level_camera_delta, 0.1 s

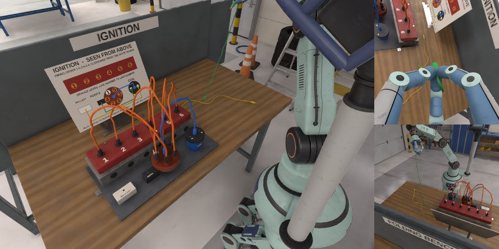R 205 214 947, -67 74 -2, -8 -5 100, 2, tips 0 -9 147, 8 5 147, -7 4 146. Base. Camera 1621, 0 69 72, 100 -1 0

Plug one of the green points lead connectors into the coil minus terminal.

R500500500500500500498t500506497i491495495m507497496 B500500500
